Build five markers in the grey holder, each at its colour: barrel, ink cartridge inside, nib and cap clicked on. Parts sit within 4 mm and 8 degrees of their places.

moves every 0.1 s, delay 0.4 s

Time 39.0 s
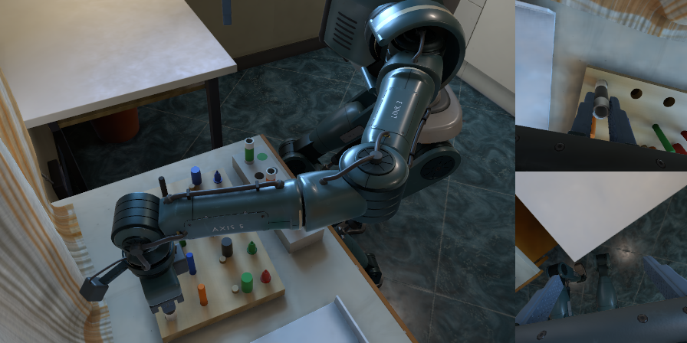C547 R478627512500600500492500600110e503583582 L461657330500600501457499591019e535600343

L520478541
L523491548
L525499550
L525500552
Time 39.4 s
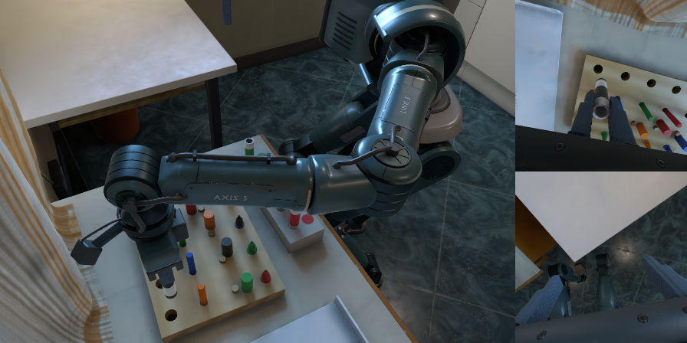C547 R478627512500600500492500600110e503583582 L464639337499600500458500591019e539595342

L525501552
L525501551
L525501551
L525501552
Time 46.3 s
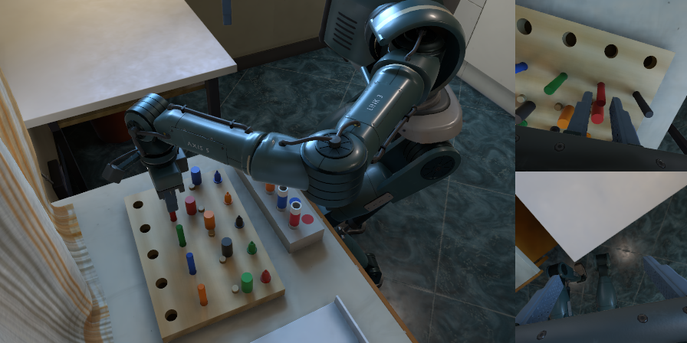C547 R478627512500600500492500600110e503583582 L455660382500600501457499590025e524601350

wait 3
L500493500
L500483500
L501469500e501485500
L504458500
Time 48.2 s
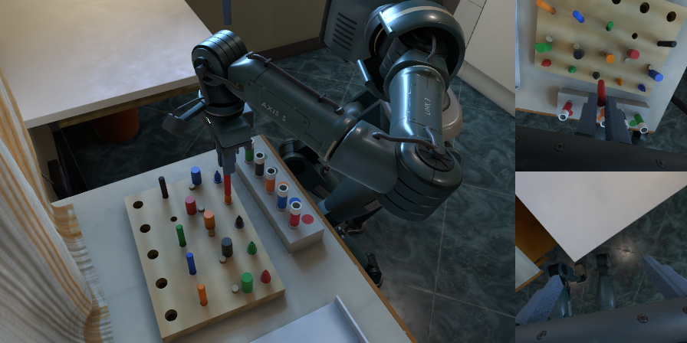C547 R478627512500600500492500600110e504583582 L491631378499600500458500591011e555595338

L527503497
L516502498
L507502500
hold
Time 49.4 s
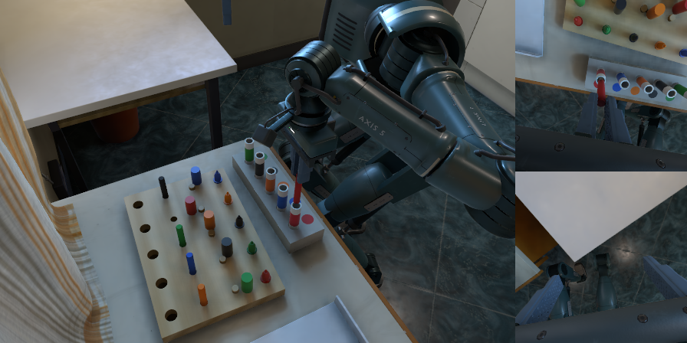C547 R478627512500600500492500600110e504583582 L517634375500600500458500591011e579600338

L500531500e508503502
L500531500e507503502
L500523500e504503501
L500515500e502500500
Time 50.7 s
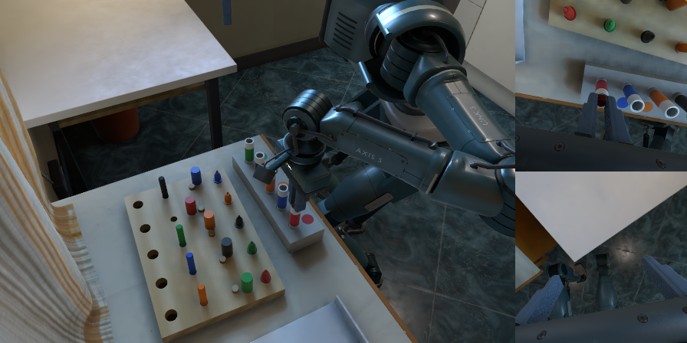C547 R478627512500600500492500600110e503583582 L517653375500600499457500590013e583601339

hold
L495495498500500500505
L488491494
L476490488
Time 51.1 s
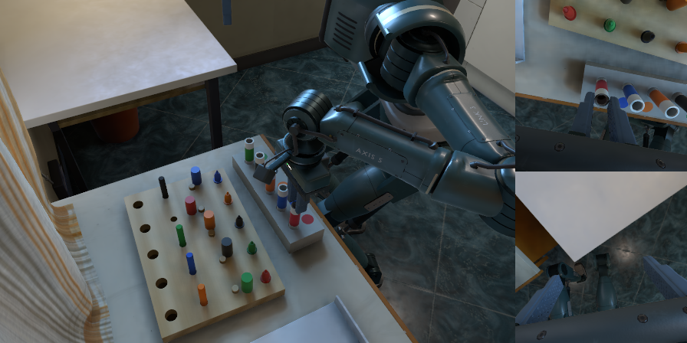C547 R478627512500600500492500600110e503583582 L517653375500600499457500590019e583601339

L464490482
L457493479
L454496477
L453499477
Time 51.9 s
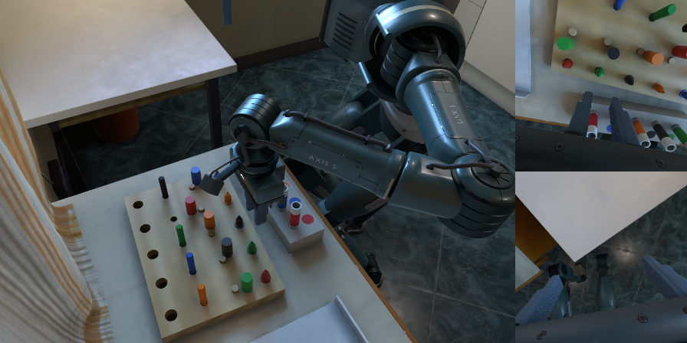C547 R478627512499600500492500600110e503583582 L493648363500600500457500591024e563598337

L469511484
L481512490
L490510495
L496506498
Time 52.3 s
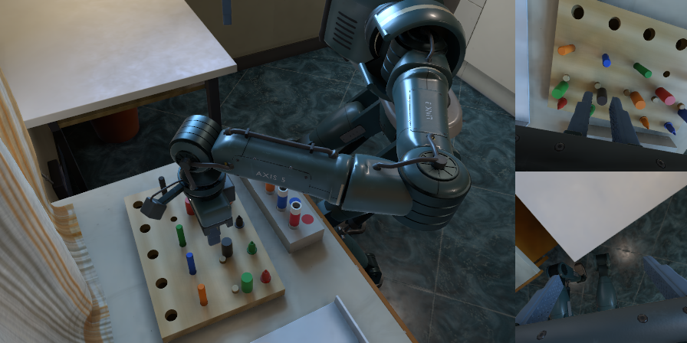C547 R478627512499600500492500600110e503582582 L474650354500600501458499591024e548597339

hold
hold
hold
L500507499
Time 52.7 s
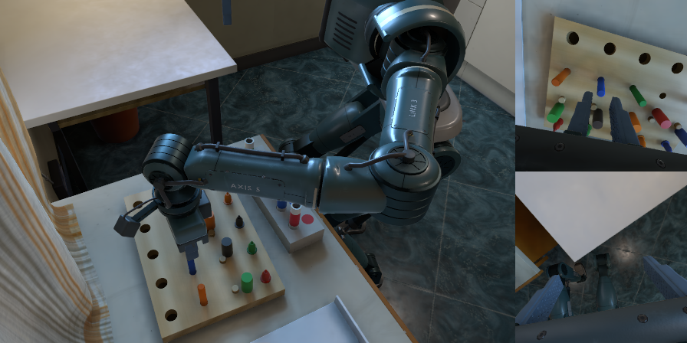C547 R478627512500600500492500600110e503583582 L468654352500600501458499591024e543598340

L500514499
L501515499
L500510500
hold
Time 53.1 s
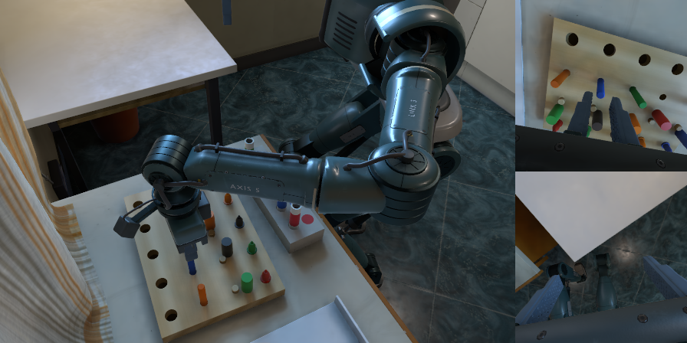C547 R478627512500600500492500600110e503583582 L468655352499600501458499591024e543598340

hold
L500500500
L500500500500500500484
hold
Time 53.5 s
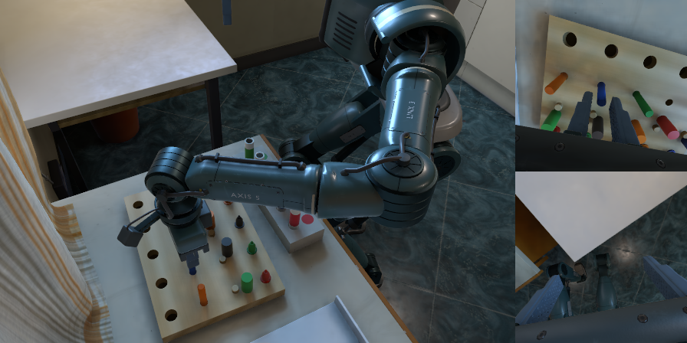C547 R478627512500600500492500600110e503583582 L468660351500600501457499591024e543599340

hold
hold
hold
hold
hold
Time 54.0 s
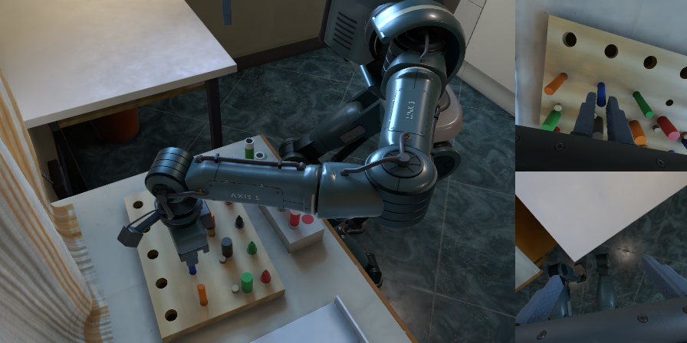C547 R478627512500600500492500600110e503583582 L468660351500600501457499590012e543599340

hold
L500491500
L500480500
L501465501
L504455504
L512452511
L522456519
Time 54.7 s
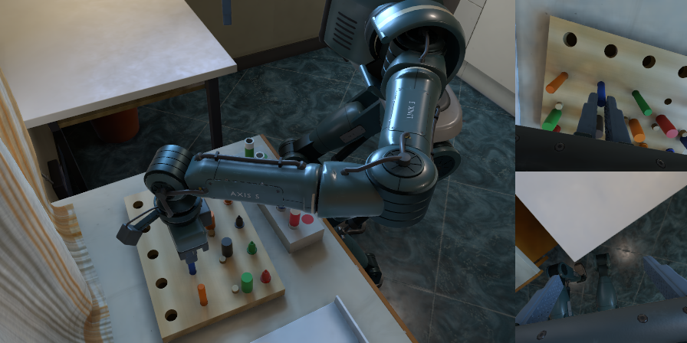C547 R478627512500600500492500600110e503583582 L468656351499600501458499591011e543598340

L532466526
L539478532
L542490535
L544497536
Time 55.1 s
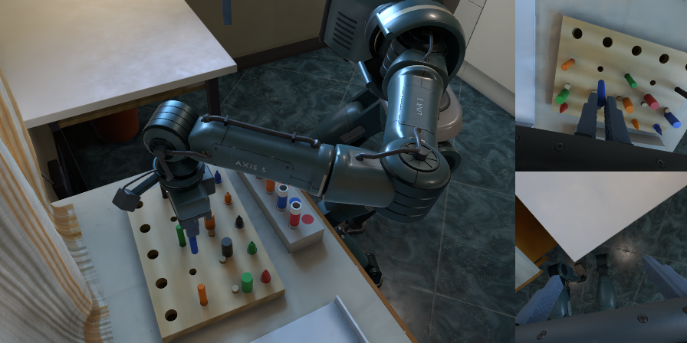C547 R478627512500600500492500600110e503583582 L473637356499600501458499591011e546595340

L545501537
L544502536
L539502532
L533503527
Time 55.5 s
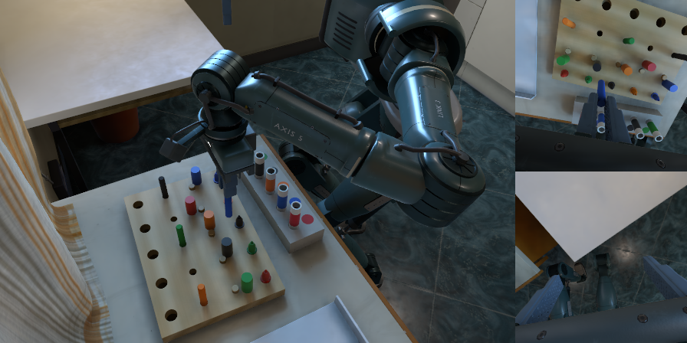C547 R478627512500600500492500600110e503583582 L491631370499600500458500591011e557595338

L524503520
L515503513
L507502506
hold
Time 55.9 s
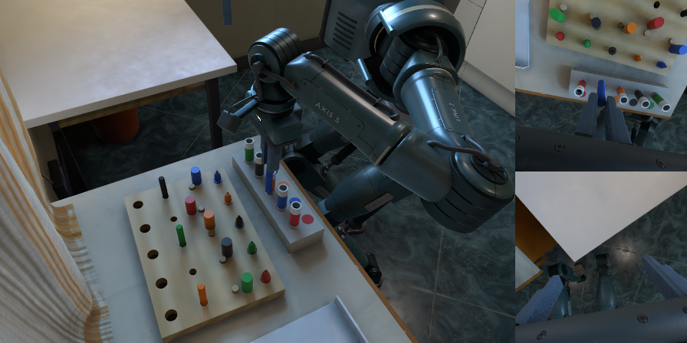C547 R478627512500600500492500600110e503583582 L507631383499600499458500591011e564597337

hold
hold
hold
L500504500
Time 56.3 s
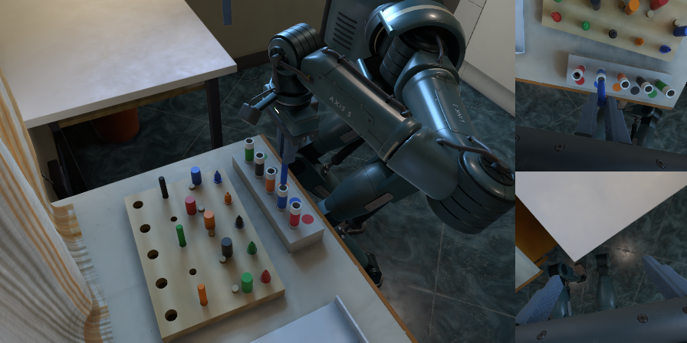C547 R478627512500600500492500600110e503583582 L511632386499600500457500591011e565597337

L500508500
L500510500
L500512500
L500519500
L501528500
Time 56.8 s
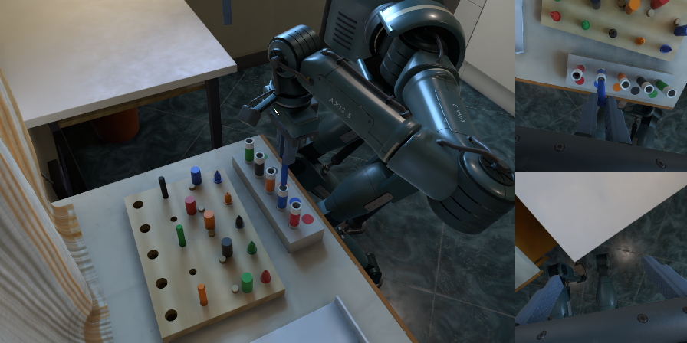C547 R478627512500600500492500600110e503583582 L511634386499600500457500591011e565597337

L501532500
L500531500
L500523500
L500515500
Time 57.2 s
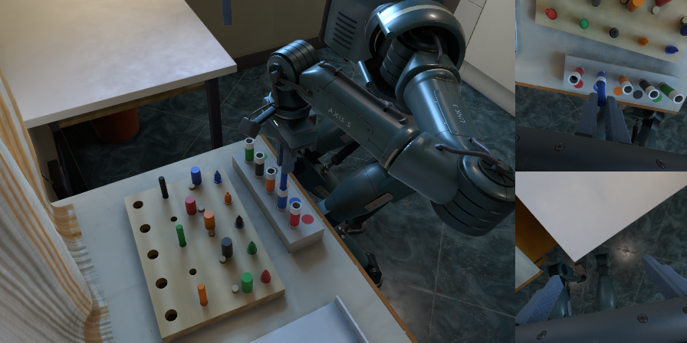C547 R478627512500600500492500600110e503583582 L511642386500600500457500591011e567598337

L500507500
hold
hold
hold
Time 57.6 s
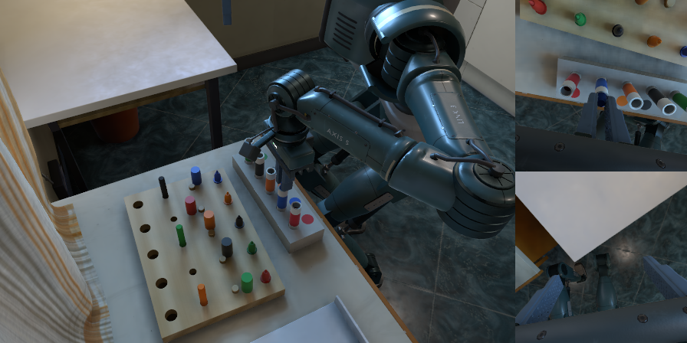C547 R478627512500600500492500600110e503583582 L511653386500600500458500591011e568599337

hold
hold
L500499500
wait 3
L500500500500500500509
hold
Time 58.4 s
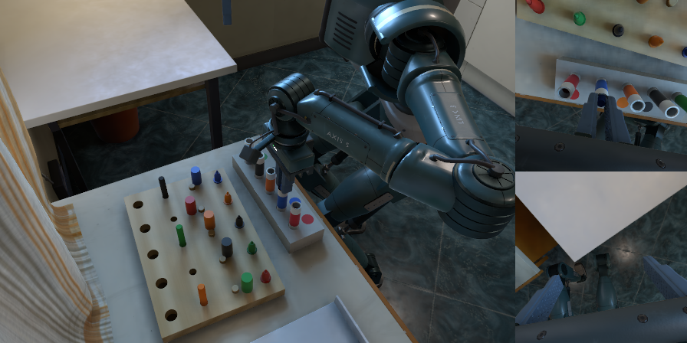C547 R478627512500600500492500600110e503583582 L511653386499600500457500591011e568599337

hold
hold
hold
hold
L496494496
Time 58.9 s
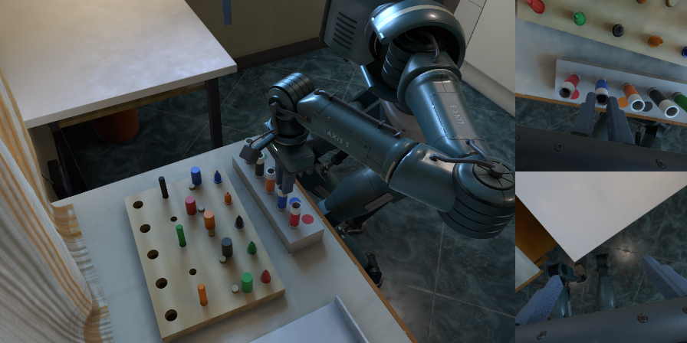C547 R478627512500600500492500600110e503583582 L511653386499600500457500591020e568599337

L492487489500500500505
L482486476
L473490463
L468495456
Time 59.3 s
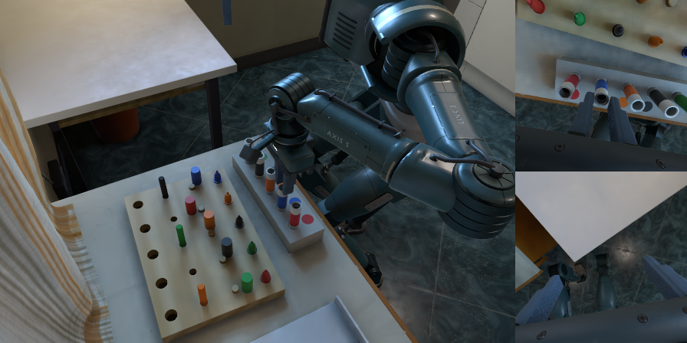C547 R478627512500600500492500600110e503583582 L511653386500600500458500591020e568599337

L466499454
L465502453
L466504453
L466505453
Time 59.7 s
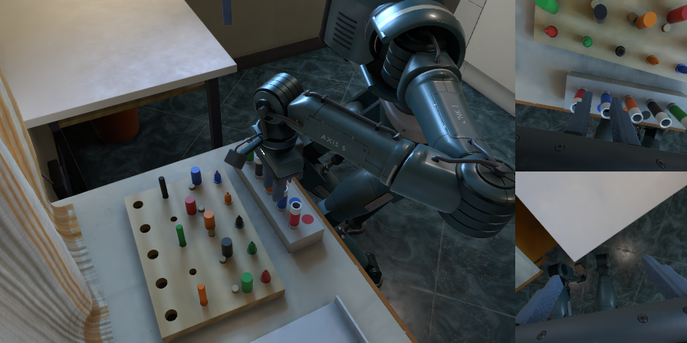C547 R478627512500600500492500600110e503583582 L503648374500600500457499590025e567599337

L467506455
L470509459
L474511465
L483511476
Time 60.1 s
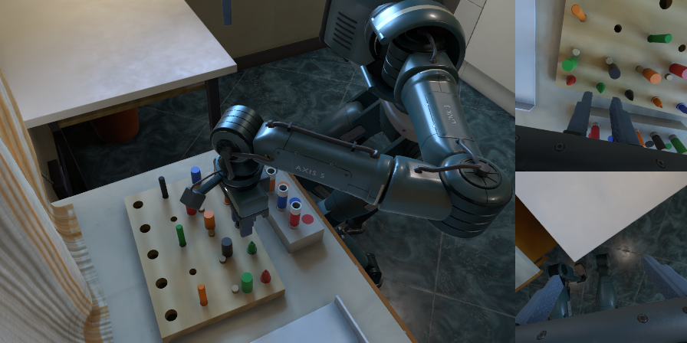C547 R478627512499600500492500600110e504583582 L488648355500600501457499590025e560599337

L490510487
L496506495
hold
L500500500
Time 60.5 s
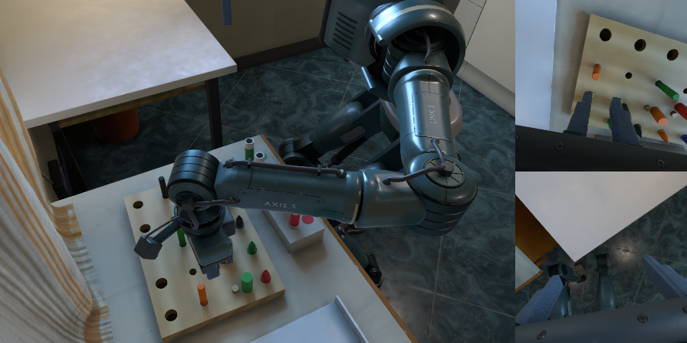C547 R478627512499600500492500600110e504583582 L476652339500600502457499590025e551600338

hold
L500502500
L500508500
L500514500e500499500
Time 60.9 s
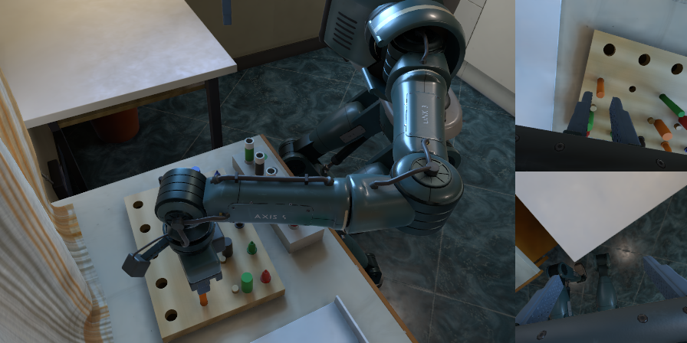C547 R478627512500600500492500600110e503583582 L475654336500600501458499591025e550600339

L500514500
L500509500
L500505500
hold
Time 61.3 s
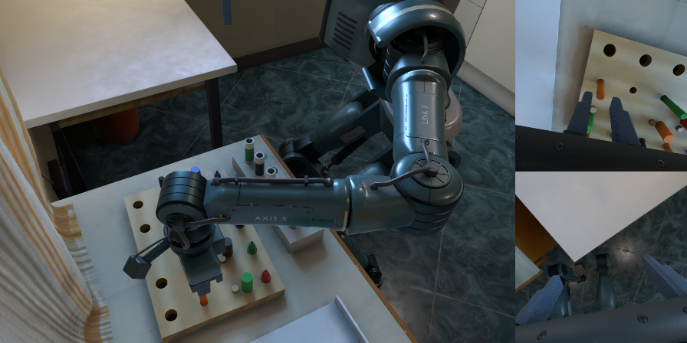C547 R478626512500600500492500600110e503582582 L475657336500600501457499590025e550601339

hold
L500499500500500500484
hold
hold
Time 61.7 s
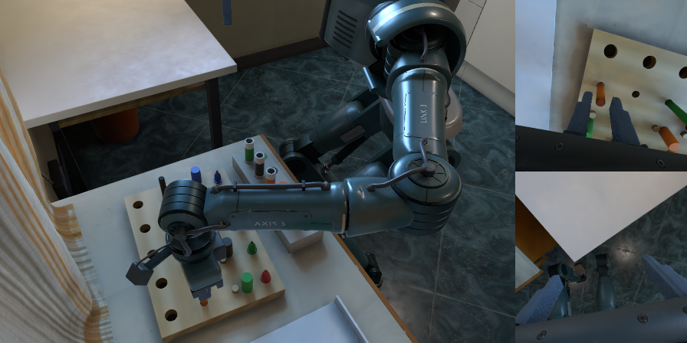C547 R478627512500600500492500600110e503582582 L475660336500600501457499590025e550601339

hold
hold
hold
hold
hold
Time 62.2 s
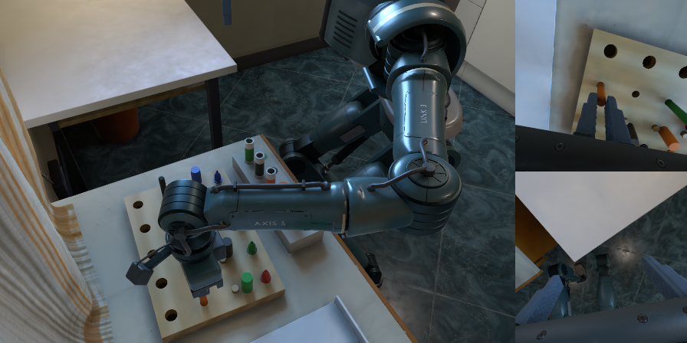C547 R478627512500600500492500600110e503582582 L475659336500600501457499591012e550601339

L500493500
L500484500
L500470501
L501459503
L505455511
L510456521
L515462530
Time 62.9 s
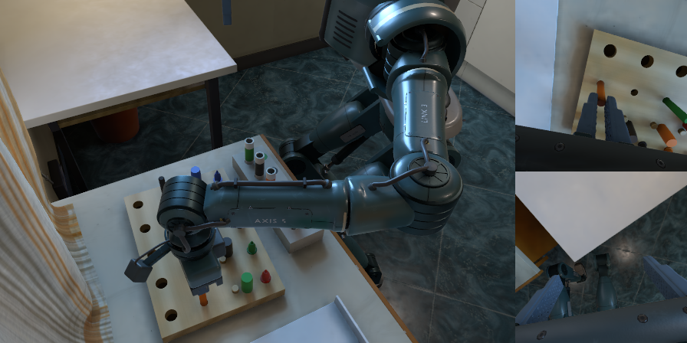C547 R478627512500600500492500600110e503582582 L475655336499600501457499590012e550599339

L518469537
L520478541
L522484545
L523490546
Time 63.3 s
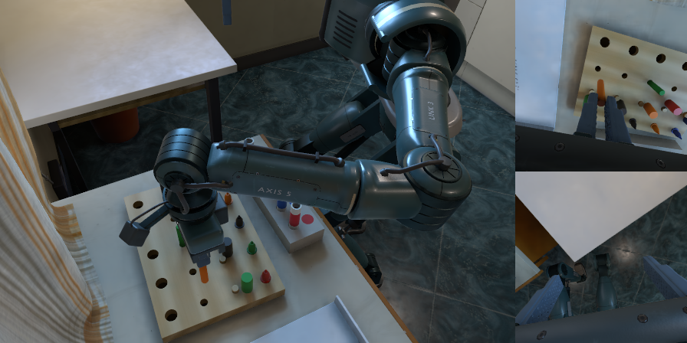C547 R478627512500600500492500600110e503582582 L478636343499600501458499591012e552597338

L523495547
L523499547
L524502548
L524505549e495496502
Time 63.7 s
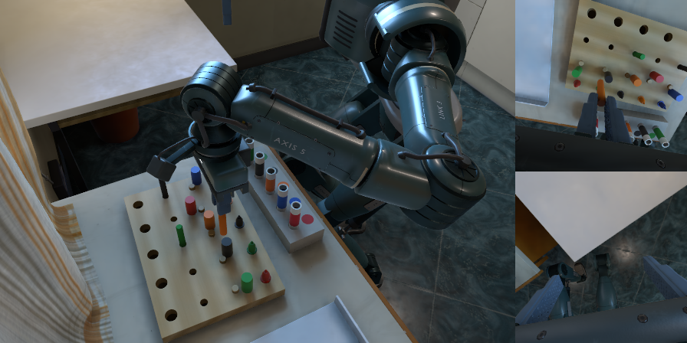C547 R478627512500600500492500600110e503582582 L487627360499600500458500591012e555596338

L522506546e492493502
L519507540e488496503
L516509533e488497503
L511510523e490499503
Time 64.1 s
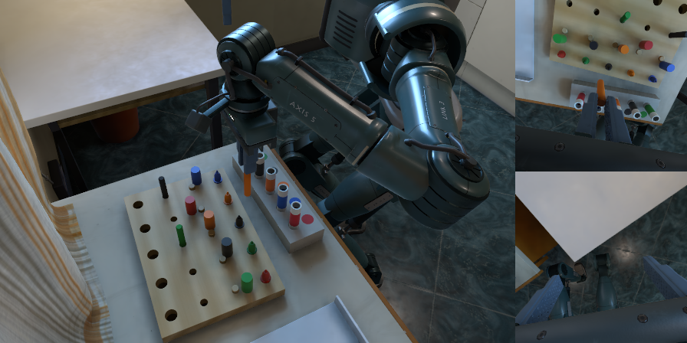C547 R478627512500600500492500600110e503582582 L497627380499600499458500591012e554595338

L506508512
L503505505
hold
hold
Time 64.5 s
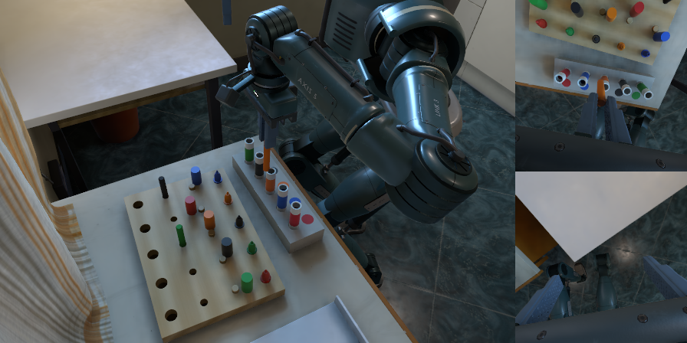C547 R478626512499600500492500600110e503583582 L504630396499600499458500591012e550594339

hold
L500504500
L500508501
L500510501
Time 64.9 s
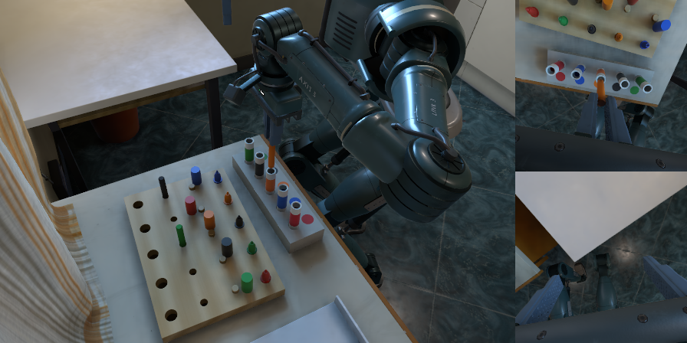C547 R478627512500600500492500600110e503583582 L505632398499600500458500591012e550594339

L500512500
L500520500
L500528500
L500532499
L500531499
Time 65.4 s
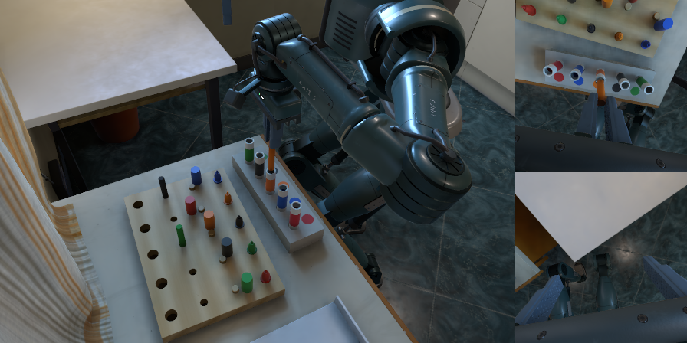C547 R478627512500600500492500600110e503583582 L505635398499600500458500591012e550595339

L500525500
L500516500
L500507500
hold
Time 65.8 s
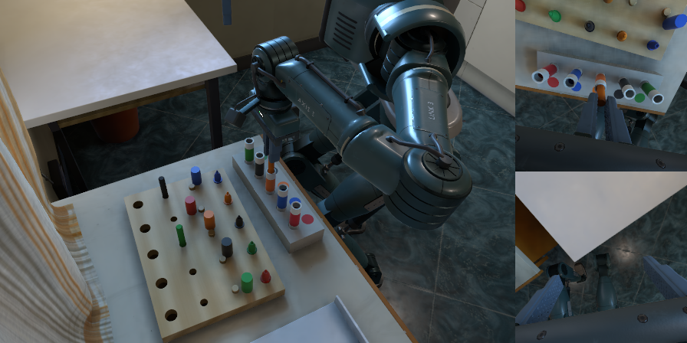C547 R478627512500600500492500600110e503583582 L505647398500600500457500591012e552598338

hold
L500500500500500500508
hold
hold
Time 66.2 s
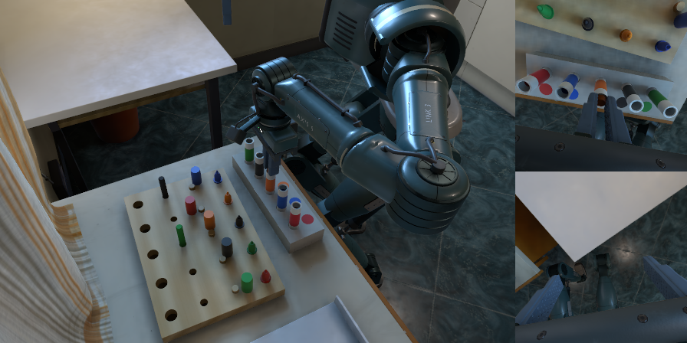C547 R478627512500600500492500600110e503583582 L505653398499600500458500591012e552599338

hold
hold
hold
L497494498
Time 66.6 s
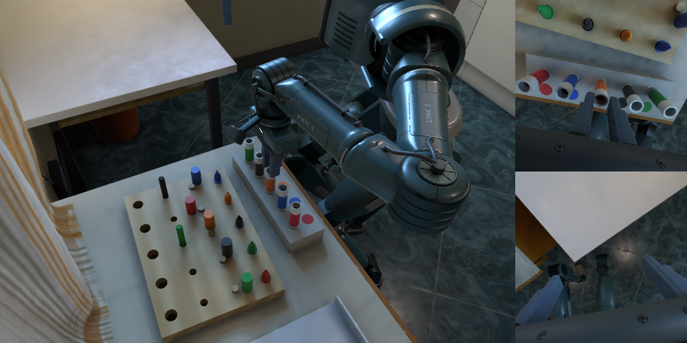C547 R478627512500600500492500600110e503583582 L505653398499600500458500591020e552599338

L491488494500500500505
L479485485
L468486477
L460490472
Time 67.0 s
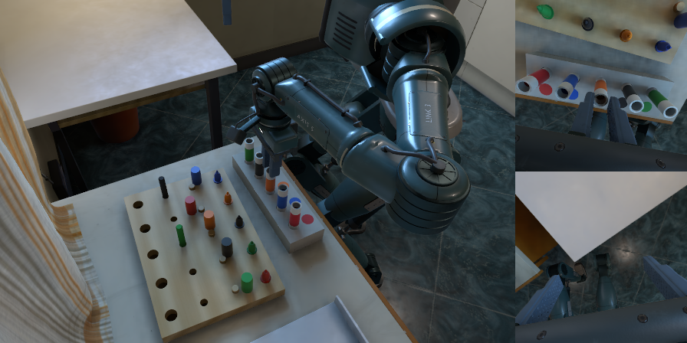C547 R478627512500600500492500600110e503583582 L505652397499600500458500591020e552599338

L458494470
L457498469e485497505
L457501469e483496505
L457505470
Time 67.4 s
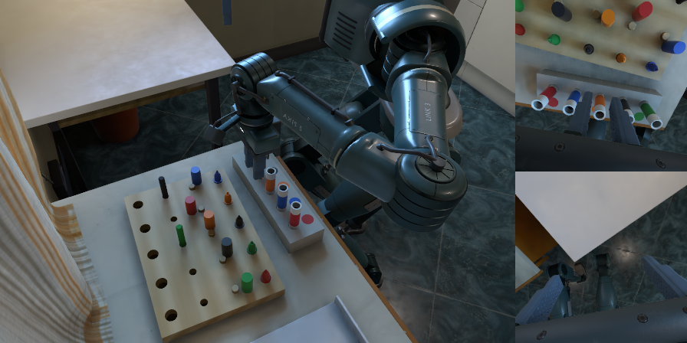C547 R478627512499600500492500600110e503583582 L493646389500600501458499591025e549598339

L459509470
L464514474
L473516480499500501500
L484515488
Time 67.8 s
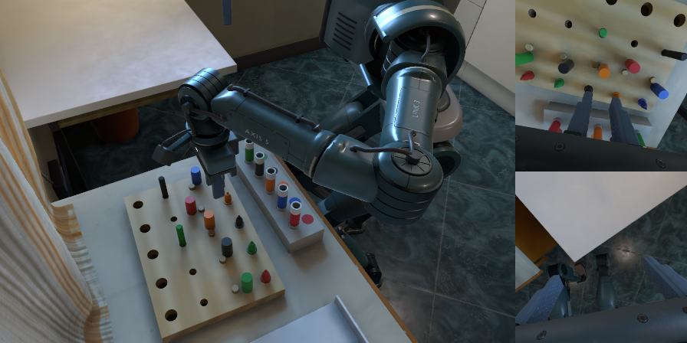C547 R478627512499600500492500600110e503583582 L474646376500600501458499591025e541597341

L492512494
L497507498
hold
hold
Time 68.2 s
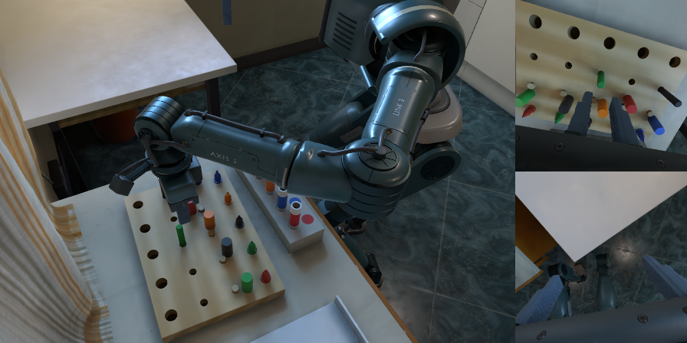C547 R478627512499600500492500600110e503583582 L462652367500600501457499591025e534599344

hold
L500508500
L500515500
L501515500
L500509500
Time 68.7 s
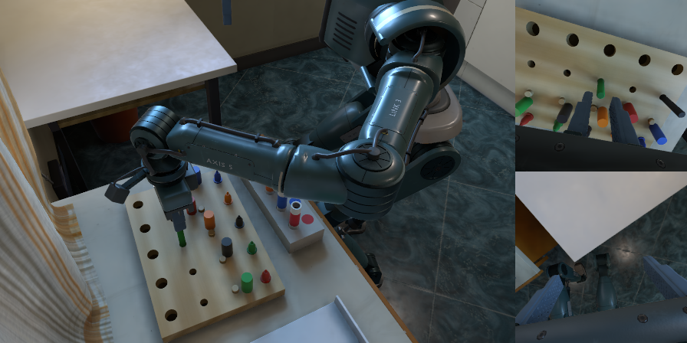C547 R478627512500600500492500600110e503583582 L462654367500600501458499591025e534600344

L500504500
hold
hold
L500500500500500500484
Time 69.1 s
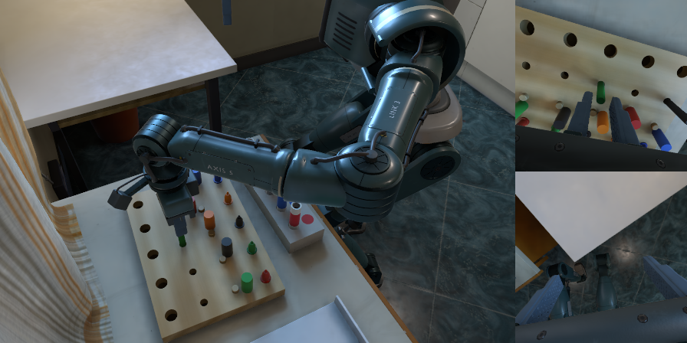C547 R478627512500600500492500600110e503583582 L462659367499600501458499591025e534601344

hold
hold
hold
hold
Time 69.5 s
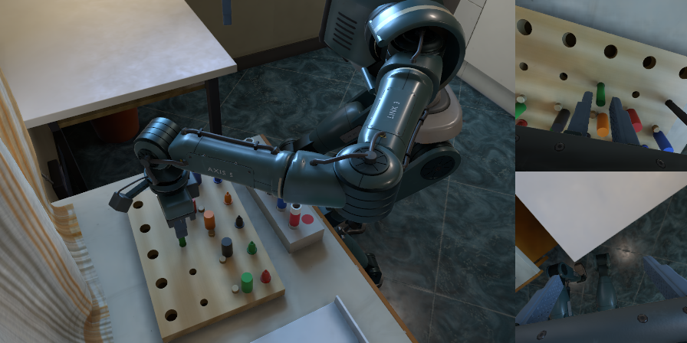C547 R478627512500600500492500600110e503583582 L462659367499600500457499591021e534602344

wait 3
L500493500
L500483500
L501468501
L502456504e499484501
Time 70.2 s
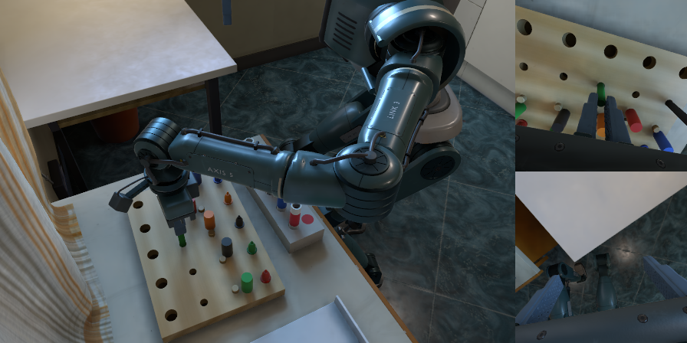C547 R478627512500600500492500600110e503583582 L462659367499600500457499591011e534602344

L507453512
L512457522
L519465532
L523474539
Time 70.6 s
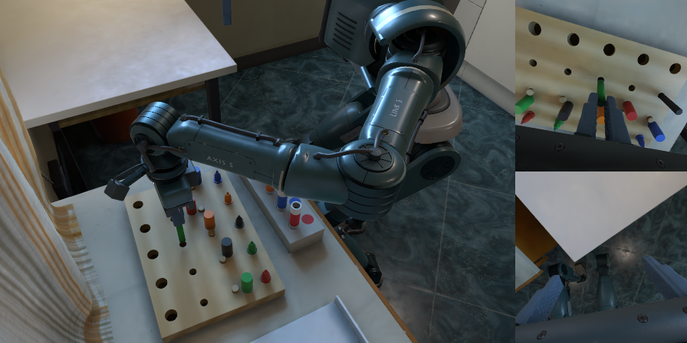C547 R478627512500600500492500600110e503583582 L462647367499600501457499590011e534598344

L526486543
L527494546
L527499546
L528500547e491494505
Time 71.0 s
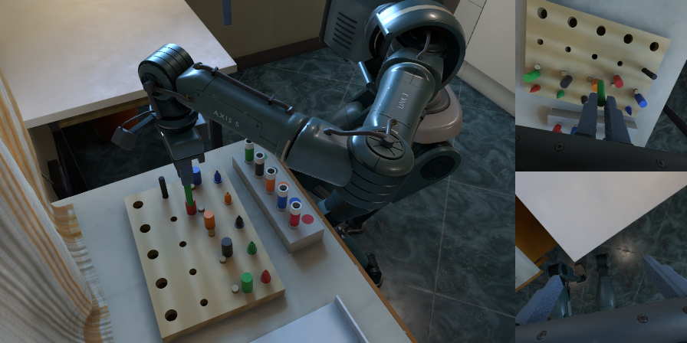C547 R478627512500600500492500600110e503583582 L470632379499600500458500591011e534593344

L528501546
L527502545
L524502541
L520502534
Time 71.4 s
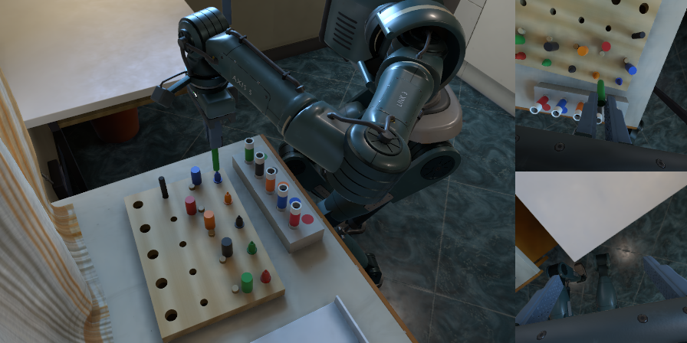C547 R478627512500600500492500600110e503583582 L481630399499600500458500591011e532592345

L514502523
L508503514
L504502506
hold
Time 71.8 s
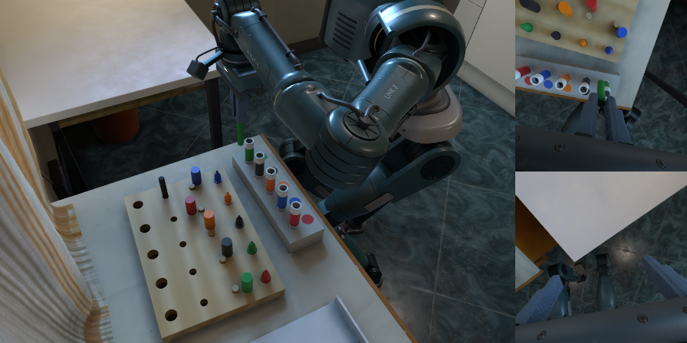C547 R478627512500600500492500600110e503583582 L491631416499600499458500591011e525590350

L500500500
hold
hold
L500504500
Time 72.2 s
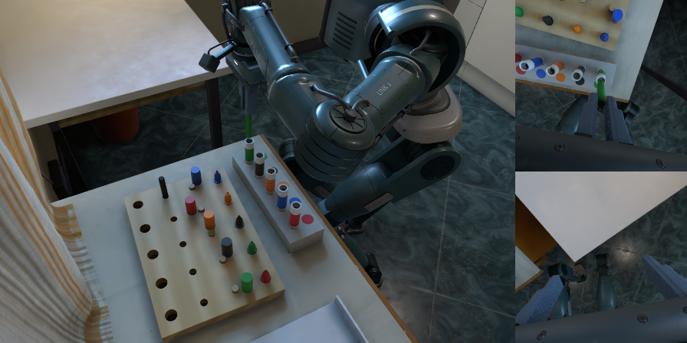C547 R478627512500600500492500600110e503583582 L494632420499600500458500591011e523590351

L500508501
L500510501
L500512500
L501520500
L500528500e501510498
L500532500e500510500
